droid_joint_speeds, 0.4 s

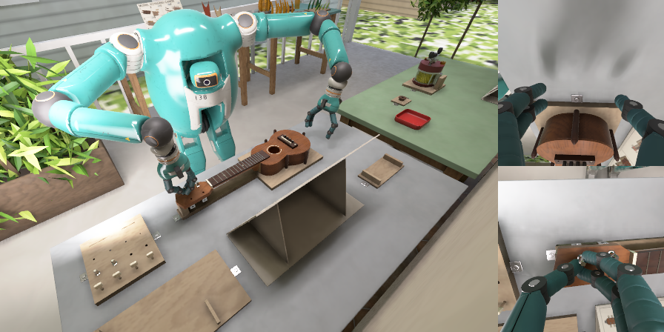R joints 67 67 -59 100 89 -85 -48, 455 -261 86, -6 9 -99, -8 99 10, 0, tips 0 -6 145, 12 9 147, -12 1 144. L joints 63 84 -69 101 -75 62 28, 427 344 57, 1 -28 -96, 100 5 -1, 89, tips 0 54 145, 12 -53 147, -12 -53 147. Torso joints 479. Base. Camera 995 -347 646, -63 38 -68, 54 84 -3

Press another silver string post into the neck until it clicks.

[-0.01, 0.00, 0.00, 0.00, -0.01, 0.01, 0.00, 1.00, 0.000, 0.000, 0.000, 0.000, 0.000, 0.000, 0.000, 0.000, 0.000, 0.00, 0.00, 0.00, 0.00, 0.00, 0.00, 0.00, 0.29, 0.000, 0.000, 0.000, 0.000, 0.000, 0.000, 0.000, 0.000, 0.000, 0.000, 0.000, 0.000, 0.000]
